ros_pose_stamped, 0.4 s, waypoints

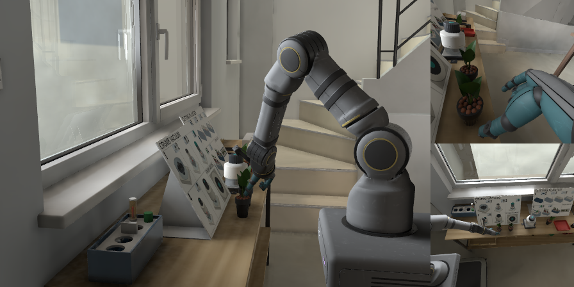R 342 -386 96, 43 -34 -84, -62 -79 0, 47, tips 13 -1 105, 13 79 106, 5 37 62. Base. Camera 256 981 487, 15 -97 -18, -99 -15 0
pose: {position: {x: 0.3418, y: -0.3862, z: 0.0955}, orientation: {x: 0.907, y: -0.312, z: 0.268, w: 0.094}}
gripper: {position: 0.0467}
thumb: {thumb_x: 0.0128, thumb_y: -0.0014, thumb_z: 0.1048}
index: {index_x: 0.0127, index_y: 0.0792, index_z: 0.1057}
middle: {middle_x: 0.0048, middle_y: 0.0366, middle_z: 0.0623}
base: {forward: 0.0000, left: 0.0000, turn_left: 0.000}

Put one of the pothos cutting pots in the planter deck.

pose: {position: {x: 0.3813, y: -0.4163, z: 0.0602}, orientation: {x: 0.906, y: -0.313, z: 0.271, w: 0.092}}
gripper: {position: 0.0469}
index: {index_x: 0.0128, index_y: 0.0795, index_z: 0.1057}
middle: {middle_x: 0.0052, middle_y: 0.0368, middle_z: 0.0620}
base: {forward: 0.0000, left: 0.0001, turn_left: 0.000}
